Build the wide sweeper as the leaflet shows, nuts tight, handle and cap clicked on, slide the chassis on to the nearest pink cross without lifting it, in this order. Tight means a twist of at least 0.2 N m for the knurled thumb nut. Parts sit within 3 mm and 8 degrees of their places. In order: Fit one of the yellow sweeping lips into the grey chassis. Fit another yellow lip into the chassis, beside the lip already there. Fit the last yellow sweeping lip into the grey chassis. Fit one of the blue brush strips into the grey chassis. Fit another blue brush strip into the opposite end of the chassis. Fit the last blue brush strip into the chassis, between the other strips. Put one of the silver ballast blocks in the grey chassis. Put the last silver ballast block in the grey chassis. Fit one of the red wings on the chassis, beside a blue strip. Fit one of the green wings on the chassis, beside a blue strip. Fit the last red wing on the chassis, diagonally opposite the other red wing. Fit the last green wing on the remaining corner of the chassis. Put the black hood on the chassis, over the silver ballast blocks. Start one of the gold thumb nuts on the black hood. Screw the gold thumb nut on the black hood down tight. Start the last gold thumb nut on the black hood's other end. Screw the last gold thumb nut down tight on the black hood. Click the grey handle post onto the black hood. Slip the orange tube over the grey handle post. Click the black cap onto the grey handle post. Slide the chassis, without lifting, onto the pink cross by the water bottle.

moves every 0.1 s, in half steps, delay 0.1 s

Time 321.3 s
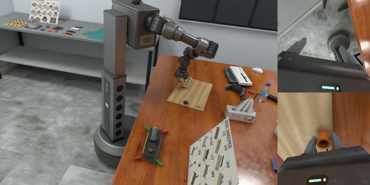C532 R599739664500600499405500531050e627639619 L506671825500600500555500416110e458562818

hold
R500500500500500500460
R500498500500500500460
R500500500500500500460
R499500498500500500460
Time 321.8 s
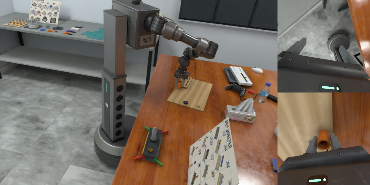C532 R599739664500600499405500531036e627639619 L506671825500600500555500416110e458562818

R499500498500500500490
R500500500500500500490
R500500500500500500490
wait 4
R500484500
R503468496e509474496
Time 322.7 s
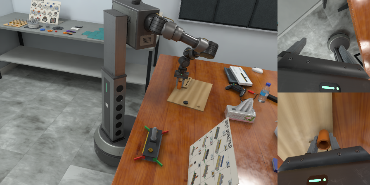C532 R599738664500600499405500531035e627638618 L506671825500600500555500416110e458562818

R514454484e512460479
R528450466500502500500e509454455
R544458444
R553468424500502500500
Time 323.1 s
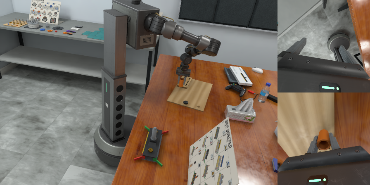C532 R602730661500600500405500531035e629632614 L506671825500600500555500416110e458562818

R549474410
R538476402500502500500
R526476400500504500500
R516476398
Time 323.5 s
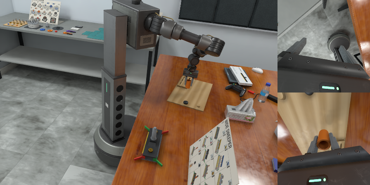C532 R612724642500600500405500532035e625624591 L506671825500600500555500416110e458562818

R506478396500502500500
R499478395500502500500
R490478395
R483480399500502500500
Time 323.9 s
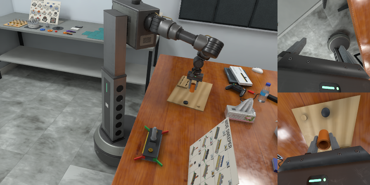C532 R614718617500600500406500534035e608615563 L506671825500600500555500416110e458562818

R476480398500504500500
R468482402
R460482402498502501500
R453482407498502501500e399474437
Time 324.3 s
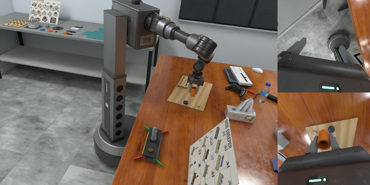C532 R608714595500600500407500536035e589609546 L506671825500600500555500416110e458562818

R447482408e390478441
R442484411500504500500
R439486414
R437484415
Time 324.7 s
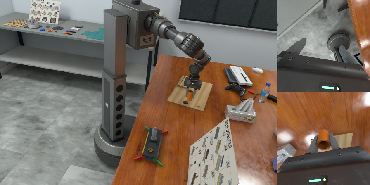C532 R598711578500600500407500538035e571605537 L506671825500600500555500416110e458562818

R437484415500502500500e387470476
R435486416500504500500e387474485
R434488417e391472492
R435488416e399472499
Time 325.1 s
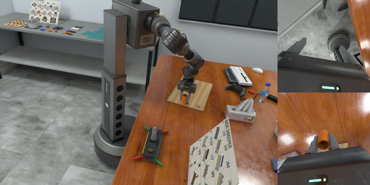C532 R584708560500600500408500539035e547598532 L506671825500600500555500416110e458562818

R435488416500502500500
R435490416498504501500
R436488418
R436490418500502500500
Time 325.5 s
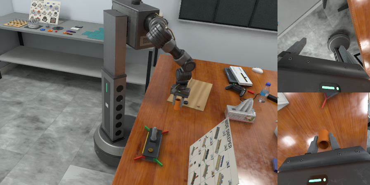C532 R570705541500600500409500541035e528592533 L506671825500600500555500416110e458562818

R435490414
R434492417500502500500e481460512
R435492416497504499500e498458510
R435492416
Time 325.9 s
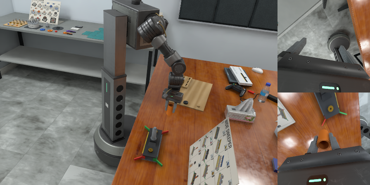C532 R556703523500600500409500542035e518586535 L505671825500600500555500416110e458562818

R435492416500502500500
R434494417500502500500
R440496425500502500500
R449498434
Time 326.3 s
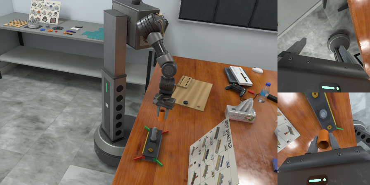C532 R542702505500600500410500544035e515584536 L506671825500600500555500416110e458562818

R468506458498502501500
R484514477
R496512491
R499504498
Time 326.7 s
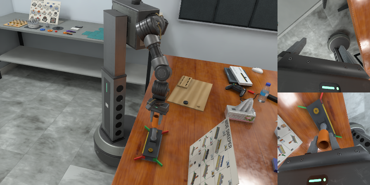C532 R534703495500600500411500545035e515588536 L506671825500600500555500416110e458562818

hold
hold
R503502501
R504506503
R504508503
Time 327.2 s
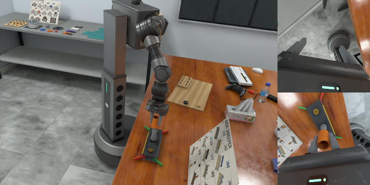C532 R534704495500600499411500545035e515588536 L506671825500600500555500416110e458562818

R503510501
R500514500
R498516501
R500518500
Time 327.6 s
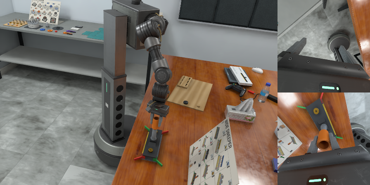C532 R535706495500600499411500545035e515590535 L506671825500600500555500416110e458562818

R500518500
hold
hold
R500500500
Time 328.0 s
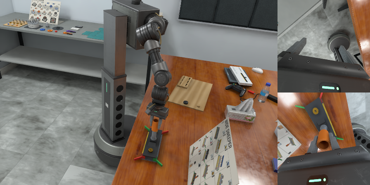C532 R535710495500600499411500545035e515593535 L506671825500600500555500416110e458562818

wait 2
R500510500
R500522500
R500538500
R500548500
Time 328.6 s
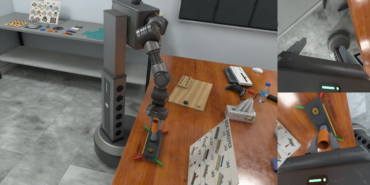C532 R535713495500600499411500545035e516597534 L506671825500600500555500416110e458562818

R500548500
R500542500
R500530500
R500518500500500500500
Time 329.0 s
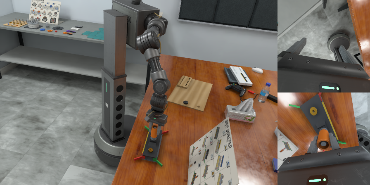C532 R535722495500600500411500545035e517604533 L506671825500600500555500416110e458562818

R500508500
R500502500
hold
hold
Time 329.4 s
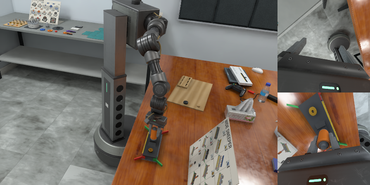C532 R535724495500600500411500545035e517606533 L506671825500600500555500416110e458562818

hold
R500500500500500500511
hold
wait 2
R500496500
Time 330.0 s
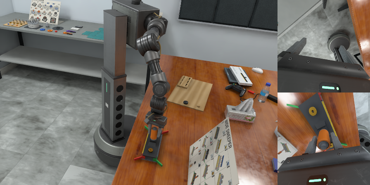C532 R534724495500600500411500545046e517606533 L506671825500600500555500416110e458562818

R500482500
R500464500
R501440502
R504424507
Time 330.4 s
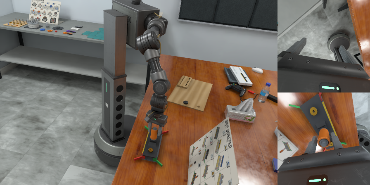C532 R535719495500600499411500545046e516599534 L506671825500600500555500416110e458562818

R516436523
R533462544502498499503
R550486564
R562500579500498500500
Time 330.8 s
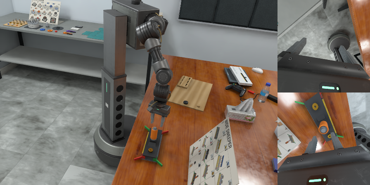C532 R538707500500600499410500544046e515590535 L505671825500600500555500416110e458562818

R568508587500498500500
R570510590
R567512589503496501500
R569512588
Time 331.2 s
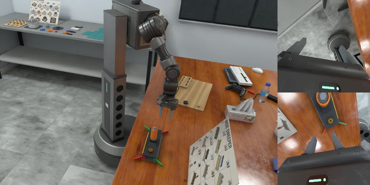C532 R552708518500600499410500543049e519588535 L506671825500600500555500416110e458562818

R568514587500498500503e548522489
R568516587500498500500e553528489
R566516588
R569518588502496499500
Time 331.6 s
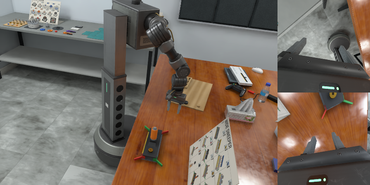C532 R569712539500600500409500541052e534594532 L506671825500600500555500416110e458562818

R568520587
R568522587500498500500e593538502
R565522586500498500500e601542510
R565524586e607540518
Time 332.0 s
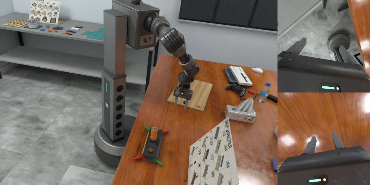C532 R584716558500600500408500539052e554601532 L506671825500600500555500416110e458562818

R566524587500496500500e616536527
R565526588
R561526590500498500500
R554530594500498500500
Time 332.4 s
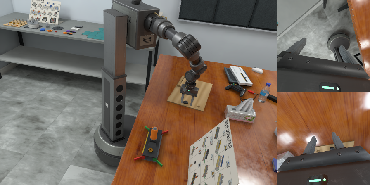C532 R597722577500600500407500538052e580609541 L506671825500600500555500416110e458562818

R537530596
R520532602500496500500
R506532600e586540573
R496530589e567542567
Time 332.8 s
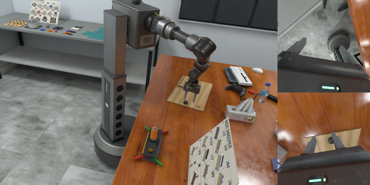C532 R605729598500600499407500536052e602616557 L506671825500600500555500416110e458562818

R490530561e547534553
R496526533502498499500
R499516512
hold
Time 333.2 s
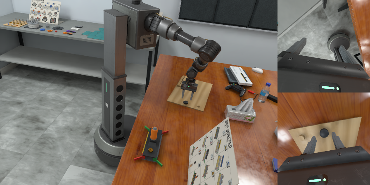C532 R604734610500600499406500535052e609621565 L506671825500600500555500416110e458562818

hold
hold
R500510500
R500520500
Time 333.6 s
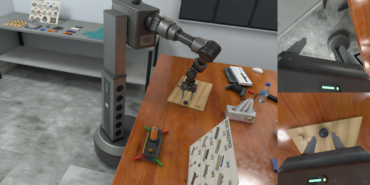C532 R604735610500600500406500535052e609621565 L506671825500600500555500416110e458562818

R500528500
R502532499
R500530500
R500522500
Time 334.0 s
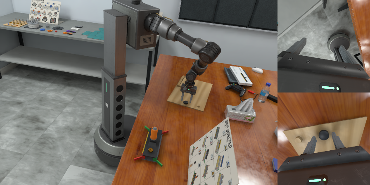C532 R604741610500600500406500535052e611626568 L506671825500600500555500416110e458562818

R500512500
hold
hold
R500500500500500500460
R500500500500500500460
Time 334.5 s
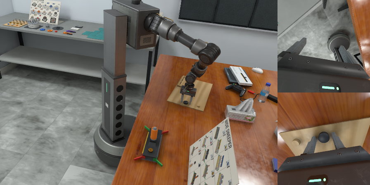C532 R604744610500600500406500535052e611626569 L506671825500600500555500416110e458562818

R498500501500500500460
R498500501500500500460
R500500500500500500490
R500500500500500500490
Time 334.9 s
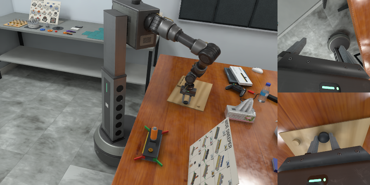C532 R604744610500600500406500535035e611627569 L506671825500600500555500416110e458562818

R500500500500500500490
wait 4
R500484496
R502466486
R504458460
R504458433
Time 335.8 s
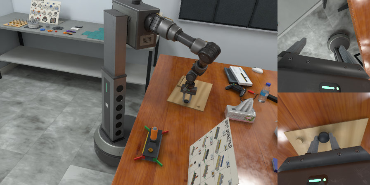C532 R604738606500600500406500535035e607622563 L506671825500600500555500416110e458562818

R502458410
R493462401
R477462400500502500500
R460464406
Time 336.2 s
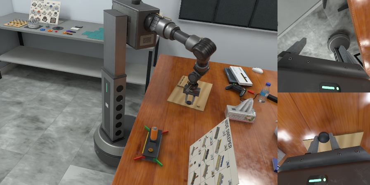C532 R603730588500600500406500535035e596614551 L506671825500600500555500416110e458562818

R446466411e403454441
R441468413e398460448
R435470414e402454460
R435472414e406450469
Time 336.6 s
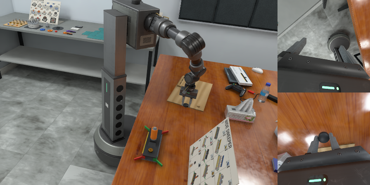C532 R592723569500600500407500536035e575604539 L506671825500600500555500416110e458562818

R435472414e405452476
R435472416e411452484
R433474415e415460491
R432474413
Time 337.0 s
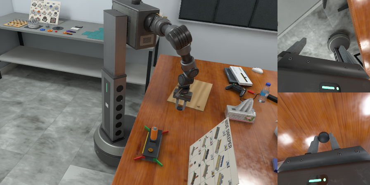C532 R578717551500600500406500535035e556594533 L506671825500600500555500417110e458562818

R431478412
R434478412
R435480414500502500500
R435482414
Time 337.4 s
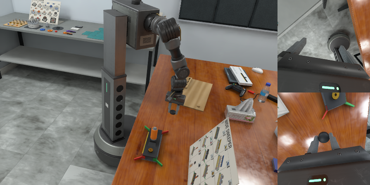C532 R563712532500600500407500536035e540586533 L506671825500600500555500416110e458562818

R431484412e451488505
R433484415e457496504
R432486413e463500503
R434488412
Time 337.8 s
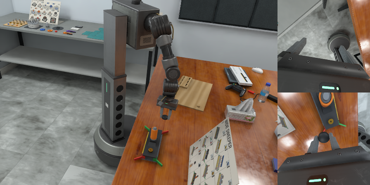C532 R547708511500600500407500536035e528583534 L506671825500600500555500416110e458562818

R440490421
R447494430
R463504454
R481514476
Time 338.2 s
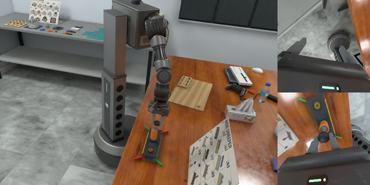C532 R536707497500600500407500536035e524585534 L506671825500600500555500416110e458562818

R493512490
hold
hold
hold
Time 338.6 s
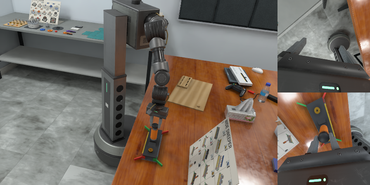C532 R535709495500600500407500536035e524588534 L506671825500600500555500416110e458562818

R501506502
R501512502
R501514502
R500512500
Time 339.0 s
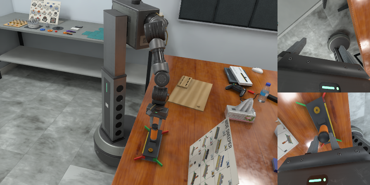C532 R535711496500600500407500536035e524589533 L506671825500600500555500416110e458562818

hold
R501502502
hold
hold
R500504500e491508500
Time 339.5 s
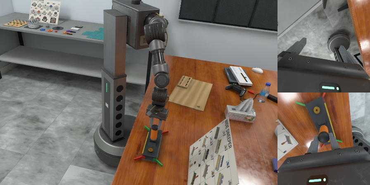C532 R535712495500600500407500536035e524591533 L506671825500600500555500416110e458562818

R500510500e488516499
R500512500e491514500
R500514500e493516499
R500514500e497512499
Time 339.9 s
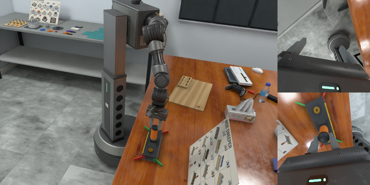C532 R535713495500600499407500536035e522592533 L506671825500600500555500416110e458562818

hold
hold
hold
R501508502
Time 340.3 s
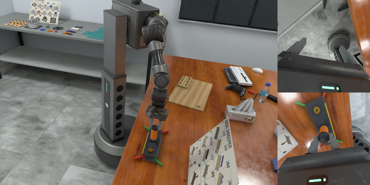C532 R535713495500600499407500536035e522593533 L506671826500600500555500417110e458562818

R501504502
R500498500
R500494500
hold
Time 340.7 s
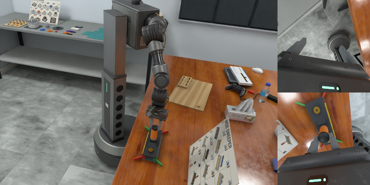C532 R535713495500600500407500536035e522592533 L506671825500600500555500416110e458562818

hold
hold
R499494503500500500511
hold
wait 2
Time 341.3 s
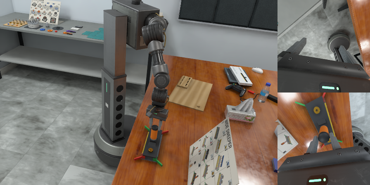C532 R535712495500600500407500536046e521592534 L506671825500600500555500416110e458562818

R500498500
R501486497
R502472499
R498462501
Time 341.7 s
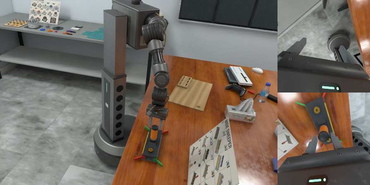C532 R535711495500600500407500536046e522590534 L506671825500600500555500416110e458562818

R499464503
R498478501
hold
hold
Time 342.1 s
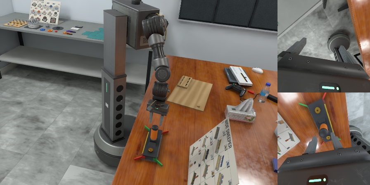C532 R535704496500600500407500536046e521584535 L506671825500600500555500417110e458562818

hold
hold
R501498502
B500500504
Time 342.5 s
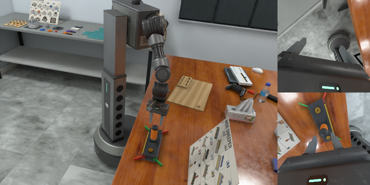C532 R535704495500600500407500536046e521584535 L506671825500600500555500416110e458562818

B500500514
B500500528
R503500501 L498500501 B500500543
R503500501 L496500502 B500500554
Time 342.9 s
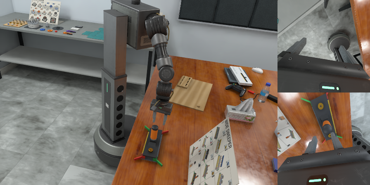C532 R542704498500600500405500532046e527584537 L499671826500600500558500419110e452562816

B500500564
R501500502 B500500570
L498500499 B500500573
B500500572
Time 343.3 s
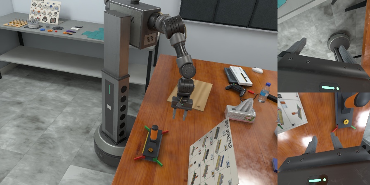C532 R578704513500600500401500512046e558584550 L466671825500600500574500433110e417562803

B500500568
B500500562
B500500552
L502500502 B500500540
